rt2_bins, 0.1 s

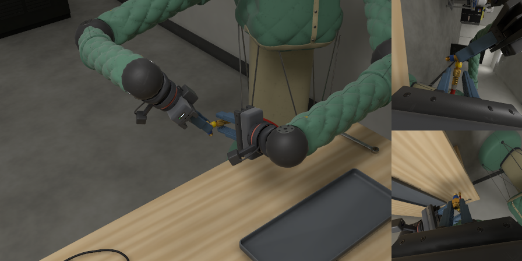R 805 -375 992, -18 63 -76, -96 -27 0, 15. L 795 -332 988, -78 -58 -22, -23 -6 97, 27. Camera 1721 -399 1663, -80 0 -60, 4 100 -5

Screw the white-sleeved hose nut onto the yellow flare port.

0 128 128 128 128 128 128 255 128 128 128 128 130 127 192
